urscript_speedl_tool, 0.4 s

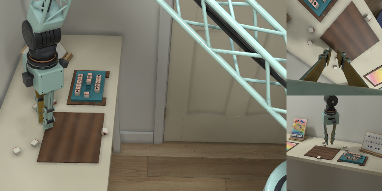R -320 969 872, -12 99 -8, 58 0 -81, 26. Base. Camera 1035, 1 70 71, 100 -1 0

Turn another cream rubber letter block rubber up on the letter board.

speedl(in_tool([-0.092, 0.040, 0.015, -0.11, -0.04, -0.69]), a=5)
rq_move(217)
set_base([0.000, 0.000, 0.000])
